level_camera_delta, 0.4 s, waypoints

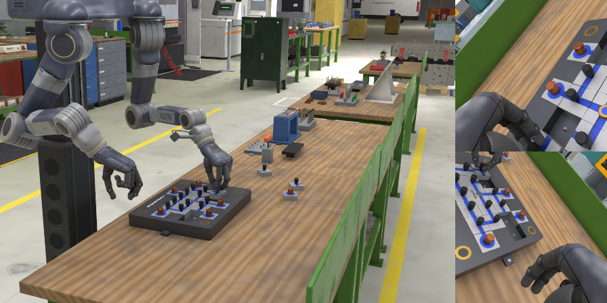R -271 507 1361, 0 100 0, 99 -1 15, 29, tips 15 25 124, 24 69 126, 6 69 125, -10 40 66, -21 39 59. L -22 578 1636, 9 100 -4, -68 9 73, 5, tips 15 -36 124, 24 -55 125, 6 -57 125, -10 -43 56, -22 -41 51. Base. Camera 640, 1 27 96, 100 -2 0

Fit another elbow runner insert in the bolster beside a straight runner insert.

R500500500500500500501t500500500i500500500m500500500r500500500l500500500 L501507500501500503495t500492498i499505498m500505497r500500500l501501500 B500500500
